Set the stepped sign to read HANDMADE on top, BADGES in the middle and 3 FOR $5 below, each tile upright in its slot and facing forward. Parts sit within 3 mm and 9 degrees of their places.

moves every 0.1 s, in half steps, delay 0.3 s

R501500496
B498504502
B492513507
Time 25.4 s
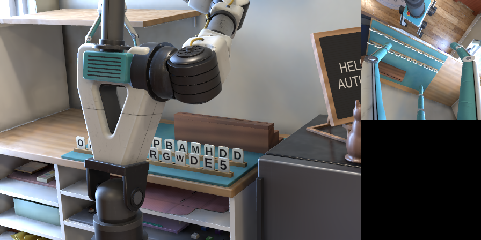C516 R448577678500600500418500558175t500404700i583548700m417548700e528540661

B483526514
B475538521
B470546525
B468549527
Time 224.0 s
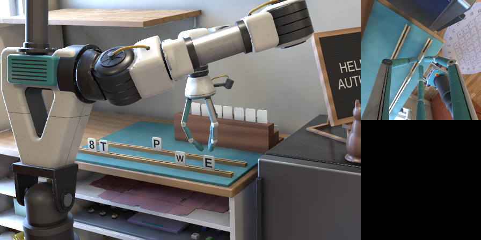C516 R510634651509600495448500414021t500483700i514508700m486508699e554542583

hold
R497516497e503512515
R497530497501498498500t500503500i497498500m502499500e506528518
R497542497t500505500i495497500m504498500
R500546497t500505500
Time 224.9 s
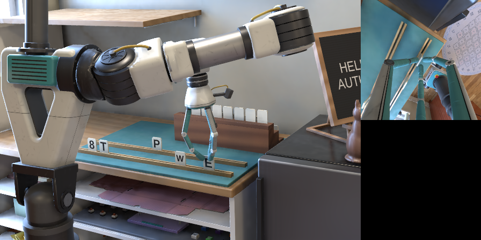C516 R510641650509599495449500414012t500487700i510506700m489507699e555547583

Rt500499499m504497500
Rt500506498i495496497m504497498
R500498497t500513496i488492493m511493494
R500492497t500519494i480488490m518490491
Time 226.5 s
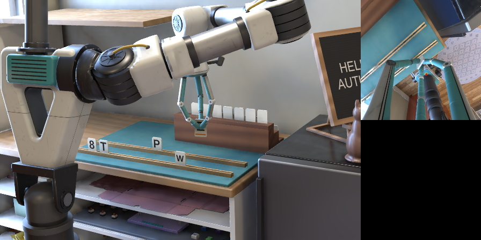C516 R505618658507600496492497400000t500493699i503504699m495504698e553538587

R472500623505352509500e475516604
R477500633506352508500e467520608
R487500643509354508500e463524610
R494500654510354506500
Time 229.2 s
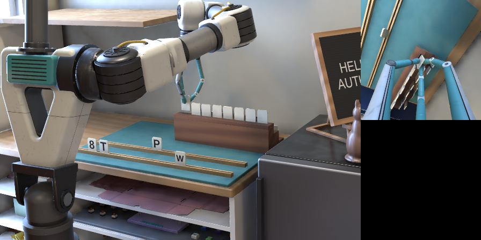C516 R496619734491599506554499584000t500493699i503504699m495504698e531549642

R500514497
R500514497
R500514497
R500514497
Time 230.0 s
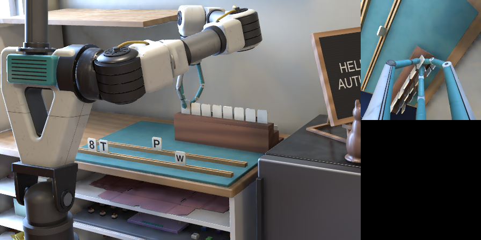C516 R496623733491599510552496586000t500493699i503504699m495504698e534551640

Rt500499500i501501500m498501500
Rt500498500i502501500m498501500
Rt500495500i506503500m496502500
Rt500495500i508503500
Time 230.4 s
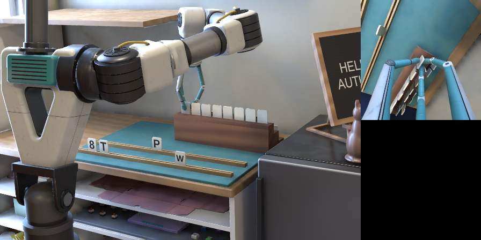C516 R496624733491599511552496586004t500490699i505505700m494505699e534552639

Rt500498500i506501499m497501500
Ri503500500m498500501
R500500497
hold
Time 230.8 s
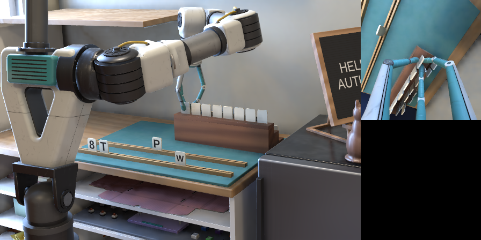C516 R496624733491599511552496586013t500486699i510508700m490507699e534552639

hold
R501500498
R501498498
R501486498
R501470496
R499440486
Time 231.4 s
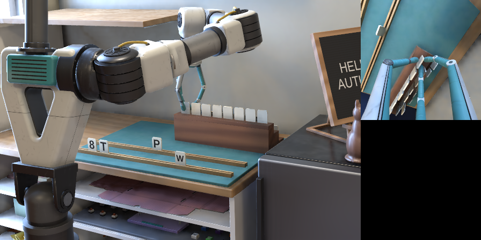C516 R496624733491599511552496585016t500486699i513508700m488507700e534552640

R494418469
R488418443
R480432415498500499500t500497501i502501500m497502500
R473460383t500491501i507504500m492505500e535476443
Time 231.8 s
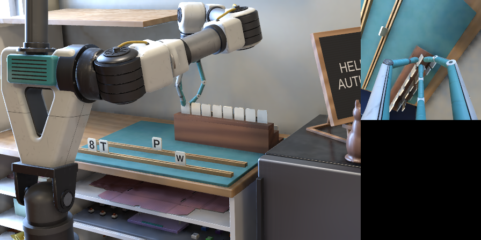C516 R496619733491599511552495585016t500486699i513508700m488507700e534550639

R466478360496500499500t500488500i510505500m490506500e541478430
R464492344496500499500
R463498341494500498500i504502500
R469502356
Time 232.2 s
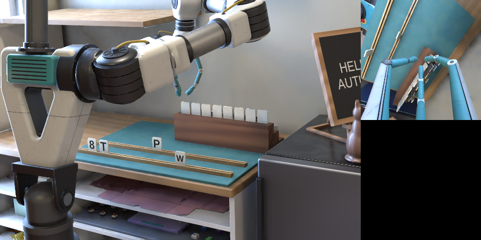C516 R493609719492599511552495585027t500480700i517510700m483510700e538544632

R472506377
R479512410496500499500
R486518439
R493516465
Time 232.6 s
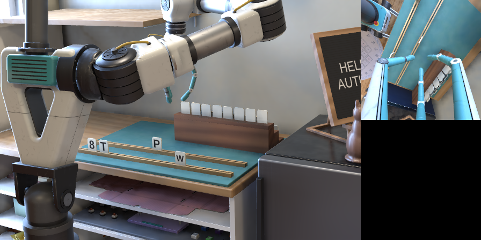C516 R487608695493599509552496585040t500473699i523513700m478513700e546542617

hold
hold
hold
hold
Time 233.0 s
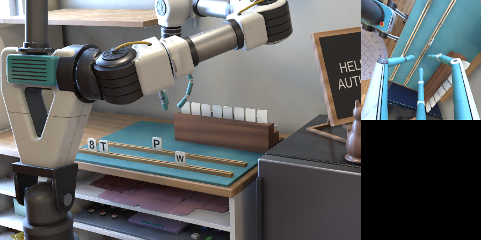C516 R485610685494600508552496586040t500473699i523513700m478513700e548543611

hold
hold
hold
hold
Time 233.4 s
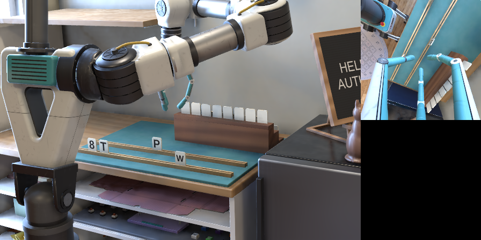C516 R485611685494600507552497586040t500473699i523513700m478513700e548543611

hold
hold
hold
hold
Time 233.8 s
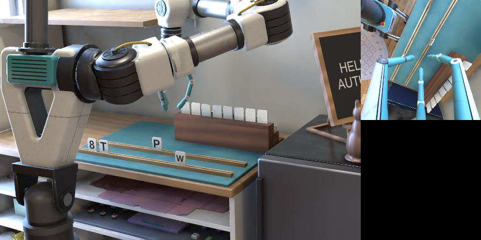C516 R485611685494600507552497586040t500473699i523513700m478513700e548543611

done
